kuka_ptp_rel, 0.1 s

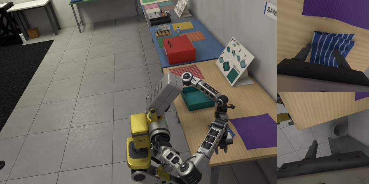R joints 148 61 -121 113 -62 96 -41, 366 -278 963, 9 0 -100, 100 -3 9, 36. L joints 114 15 -117 80 -58 69 55, 494 31 819, 0 -14 -99, 2 -99 14, 76. Torso joints 227. Base. Camera 12 -1025 2006, -4 80 -59, 99 -7 -15

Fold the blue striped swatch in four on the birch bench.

L: PTP_REL {A1 -0.16, A2 0.60, A3 0.45, A4 0.54, A5 0.13, A6 -0.84, A7 0.00}
L: GRIP(68.1)
